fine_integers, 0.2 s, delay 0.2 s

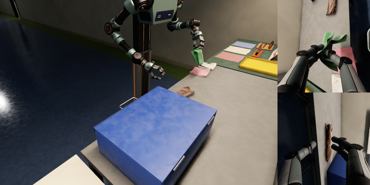R 282 -213 900, 85 26 -45, 47 0 88, 40, tips 0 -29 146, 12 28 147, -12 28 147. L 376 173 1052, 57 -47 -68, -76 0 -64, 0, tips 0 8 147, 12 -6 148, -12 -7 148. Base. Camera 925 -1147 1458, -58 62 -54, 73 69 0
28231,-21334,90003,14800,17378,11753,4013,0,-2932,14581,1152,2795,14658,-1151,2787,14675,37603,17280,105207,-17572,21094,-11875,0,0,843,14698,1151,-645,14789,-1152,-662,14771,0,0,0

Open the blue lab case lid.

28289,-21341,91064,14799,17381,11749,4028,0,-2942,14579,1151,2804,14652,-1152,2796,14669,37646,17279,106279,-17577,21095,-11878,0,0,-1079,13776,1152,872,14082,-1151,765,14136,-1,-13,-1
